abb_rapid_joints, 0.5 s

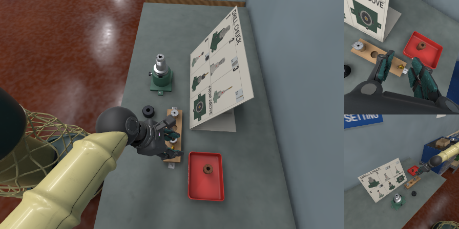R joints 125 47 52 119 73 57 75, 760 -202 134, 51 1 -86, 2 -100 0, 47. Torso joints 610. Camera 728 -357 668, 8 44 -89, 99 -15 1
MoveAbsJ [124.5,47.0,51.6,118.8,73.4,57.3,74.7], vmax, fine, tool0;
g_MoveTo 47.1;
Set_torso [609.9];

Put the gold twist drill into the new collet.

MoveAbsJ [121.9,46.8,50.0,118.8,69.6,55.8,77.1], vmax, fine, tool0;
